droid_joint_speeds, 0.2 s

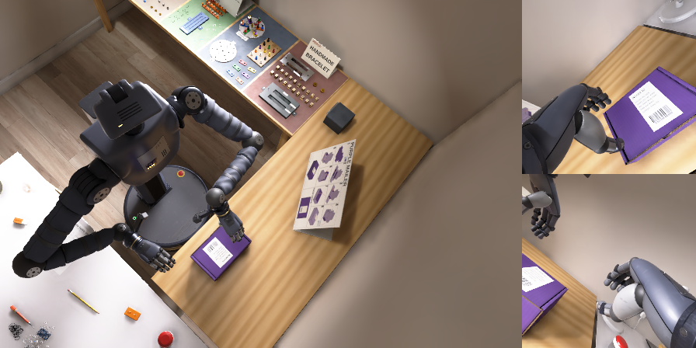R joints 2 74 -68 135 -72 -64 111, 384 -233 193, 74 7 -66, 65 15 75, 30, tips 15 24 124, 21 69 125, 4 69 125, -13 70 121, -27 72 109. L joints 50 24 -72 115 21 -90 67, 477 13 176, 0 -1 -100, -99 16 -1, 68, tips 15 -5 124, 21 -88 125, 4 -88 126, -12 -89 122, -27 -91 109. Torso joints 761. Base. Camera 659 -224 1683, -15 33 -93, 76 65 10

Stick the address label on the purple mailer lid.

[0.01, -0.01, 0.00, 0.00, 0.01, 0.01, -0.01, 0.69, 0.000, 0.000, 0.000, 0.000, 0.000, 0.000, 0.000, 0.000, 0.000, 0.000, 0.000, 0.000, 0.000, 0.000, 0.000, -0.07, 0.70, 0.28, 0.49, 0.29, 0.12, -0.19, 0.29, 0.000, 0.000, 0.000, 0.000, 0.000, 0.000, 0.000, 0.000, 0.000, 0.000, 0.000, 0.000, 0.000, 0.000, 0.000, 0.000, 0.000, 0.000, 0.00]
